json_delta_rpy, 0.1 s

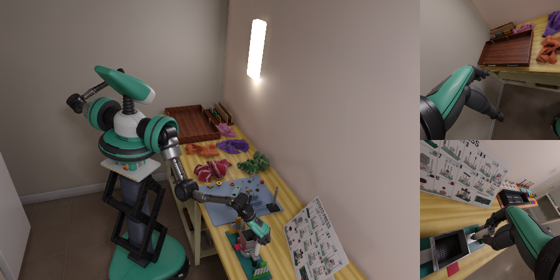R -88 -808 1015, 0 -1 -100, 8 -100 1, 13, tips 15 30 124, 24 58 125, 6 59 125, -10 43 56, -22 42 51. L 394 314 1250, 0 0 -100, -100 0 0, 96, tips 15 12 123, 21 -106 124, 4 -106 125, -13 -107 122, -28 -104 102. Base. Camera -959 -1011 2044, 75 41 -52, 50 -86 4

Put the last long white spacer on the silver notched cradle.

{"right": {"position": {"x": -0.1, "y": -0.2, "z": -6.6}, "grip": 0.00}}
